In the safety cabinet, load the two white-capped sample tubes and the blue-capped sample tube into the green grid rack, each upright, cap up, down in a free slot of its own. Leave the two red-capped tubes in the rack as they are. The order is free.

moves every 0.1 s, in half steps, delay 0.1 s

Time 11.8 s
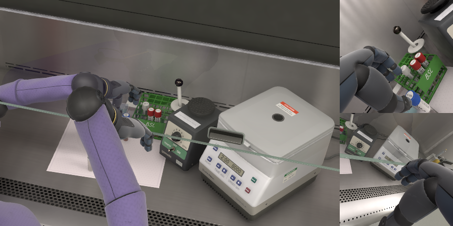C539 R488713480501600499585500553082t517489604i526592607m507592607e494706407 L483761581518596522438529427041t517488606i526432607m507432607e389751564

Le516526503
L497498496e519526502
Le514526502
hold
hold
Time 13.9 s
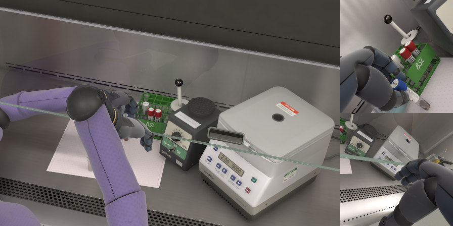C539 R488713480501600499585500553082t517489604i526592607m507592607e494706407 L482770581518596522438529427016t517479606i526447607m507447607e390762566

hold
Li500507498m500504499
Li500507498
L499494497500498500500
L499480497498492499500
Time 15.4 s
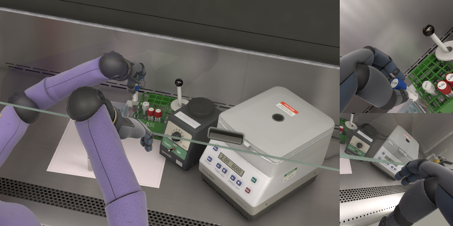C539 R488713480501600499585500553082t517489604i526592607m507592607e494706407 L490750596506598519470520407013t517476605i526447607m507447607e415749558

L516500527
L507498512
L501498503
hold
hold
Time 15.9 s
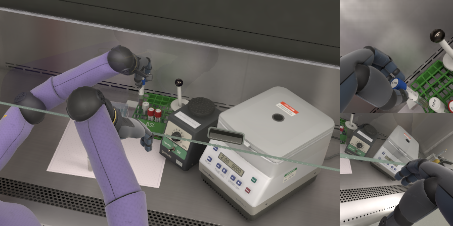C539 R488713480501600499585500553082t517489604i526592607m507592607e493706407 L493751602506598520470521407013t517476605i526447607m507447607e417748557

L497498496
L497502496
L497504496
L499506497
L499508497
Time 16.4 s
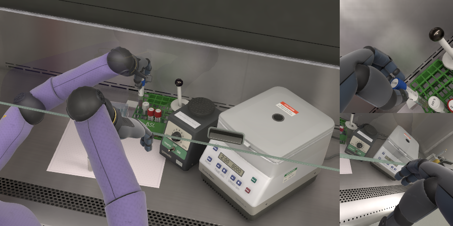C539 R488713480501600499585500553082t517489604i526592607m507592607e493706407 L493752601506598520470521407013t517476605i526447607m507447607e416748557

L497508496
L497508496
L499506497
L499508497
L499508497
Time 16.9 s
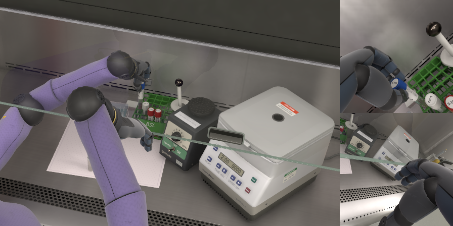C539 R488713480501600499585500553082t517489604i526592607m507592607e493706407 L492755601506598520470521407013t517476605i526447607m507447607e415750558

L499508497
L500506496
L500508496
L499508497
L496508498
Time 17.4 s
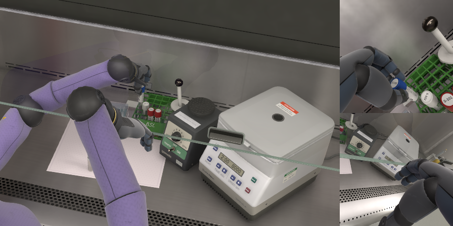C539 R488713480501600499585500553082t517489604i526592607m507592607e493706407 L493758601506598520470521407013t517476605i526447607m507447607e415752559

L497508496
L499508497
L499506497
L499506497
L499508497
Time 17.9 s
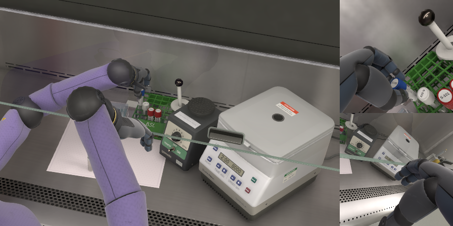C539 R488713480501600499585500553082t517489604i526592607m507592607e493706407 L492761601506598520470521407013t517476605i526447607m507447607e414754560

L500508496
L500508496
L499508497
L496508498
L497508496
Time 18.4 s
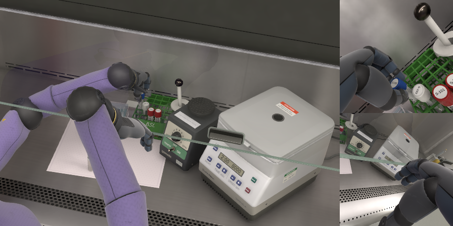C539 R488713480501600499585500553082t517489604i526592607m507592607e493706407 L493765601506598520470521407013t517476605i526447607m507447607e413756560

L499508497
L499508497
L499508497
L499506497
L499506497
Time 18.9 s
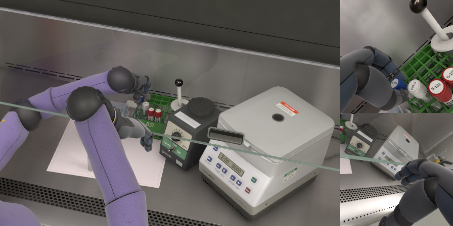C539 R488713480501600499585500553082t517489604i526592607m507592607e493706407 L492768601506598520470521407013t517476605i526447607m507447607e412757561

L499506497t500494499i500504498m500502499
Lt500499500i500501500m500501500
Lt500502500i500498500m500498500
Lt500503500i500496500m500496500
Lt500506500i500491500m500491500
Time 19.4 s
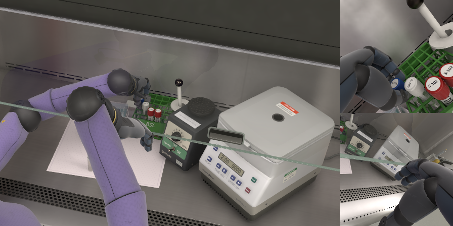C539 R488713480501600499585500553082t517489604i526592607m507592607e493706407 L493769601506598520470521407016t517478606i526447607m507447607e412758561

Lt500507500i500491500m500491500
Lt500503500i500494500m500494500
hold
Lt500499500
Lt500499500
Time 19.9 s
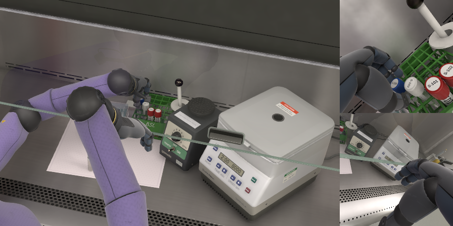C539 R488713480501600499585500553082t517489604i526592607m507592607e493706407 L493769601506598520470521407030t517483606i526437607m507437607e412758561

hold
hold
L499476497e507486494
L496456494
L487446476
L474452457t500506500i500494500m500494500
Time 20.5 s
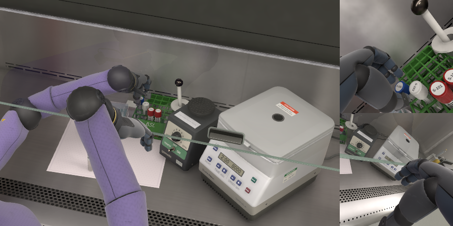C539 R488712480501600499585500553082t517489604i526592607m507592607e493706407 L492765601506598520470521407030t517482606i526437607m507437607e412756560

L459470436501502498500
L447490420501508498500
L442500413503512499500e448508515
L442502408503514499500e450506512
L442504408503514499500e455510510
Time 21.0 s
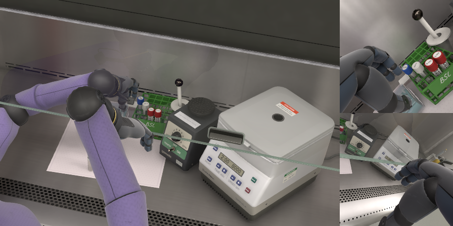C539 R488713480501600499585500553082t517489604i526592607m507592607e494706407 L480760581509597522464523410041t517488606i526431607m507431607e399755564

L443504411503516499500e463510507
L445504410503516499500e464502505
L445502410503516499500e466490502
L449502421503516499500e468482498
R500498496 L457502433503514499500e467482500
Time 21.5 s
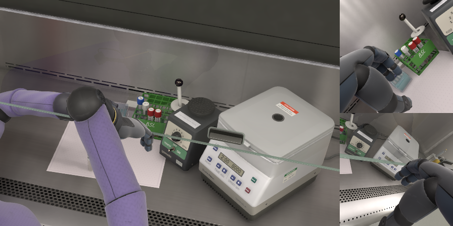C539 R488712480501600499585500553082t517489604i526592607m507592607e494706407 L466761557514596524452527417041t517488606i526431607m507431607e388754565

L468502447500512500500e479486499
L475500459500510500500e489496499
L486500478e496500500
L495498491500502500500
hold
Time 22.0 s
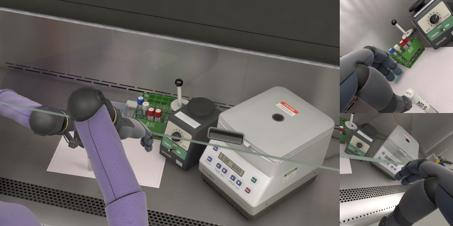C539 R488713480501600499585500553082t517489604i526592607m507592607e494706407 L459762547517596523445529422041t517488606i526431607m507431607e385752565

hold
L500508496t500494500i500505500m500505500
L499522493
L498530495i500506500m500506500
L499530497t500496500i500506500m500506500
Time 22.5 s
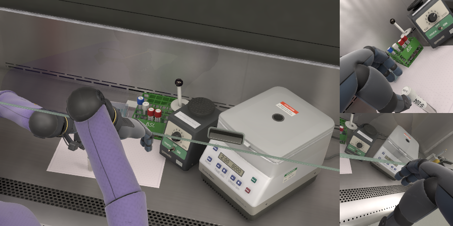C539 R488713480501600499585500553082t517489604i526592607m507592607e494706406 L459766547517596523445528422033t517484606i526435607m507435607e384754565

L499522497t500496500i500506500m500506500
L499514497t500496500i500506500m500506500
Lt500496500i500506500m500506500
Lt500496500i500506500m500506500
Lt500495500i500506500m500506500
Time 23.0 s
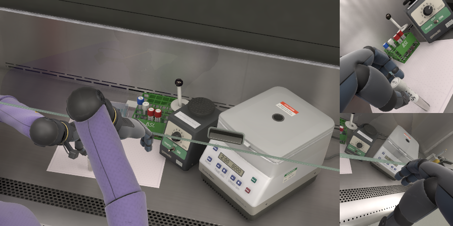C539 R488713480501600499585500553082t517489604i526592607m507592607e494706406 L459771547517596523445529422019t517479606i526444607m507444607e383756565

Li500506500m500506500
Lt500499499i500502499m500501499
Lt500494498i500503498m500502498
L499498497t501490497i500505497m500502498
Lt501488497i500506497
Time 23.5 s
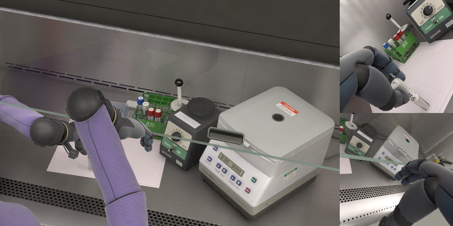C539 R488713480501600499585500553082t517489604i526592607m507592607e494706406 L459771547517596523445529422016t517478606i526447607m507447607e383756565

Lt501490498m500503499
Lt501490498i500506498
L499494497
L500480500499502502500
L503462504499504502500
